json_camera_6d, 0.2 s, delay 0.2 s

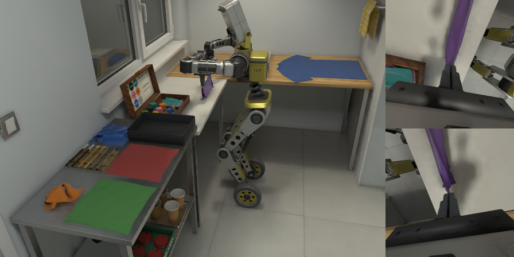R 133 -426 2544, 5 88 47, -96 -8 26, 2. L 70 -314 2344, 6 88 47, 96 7 -25, 2. Base. Camera 959, -5 -88 -48
{"right": {"position": [0.133, -0.426, 2.544], "rotation": [-0.266, 0.470, -0.841, -0.962, -0.082, 0.259], "gripper": 0.002}, "left": {"position": [0.070, -0.314, 2.344], "rotation": [0.258, -0.468, 0.845, 0.965, 0.074, -0.253], "gripper": 0.002}, "base": [0.000, 0.000, 0.000]}

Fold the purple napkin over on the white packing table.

{"right": {"position": [0.131, -0.431, 2.543], "rotation": [-0.266, 0.470, -0.842, -0.962, -0.083, 0.258], "gripper": 0.004}, "left": {"position": [0.068, -0.318, 2.343], "rotation": [0.258, -0.469, 0.845, 0.965, 0.075, -0.253], "gripper": 0.004}, "base": [0.000, 0.000, 0.000]}
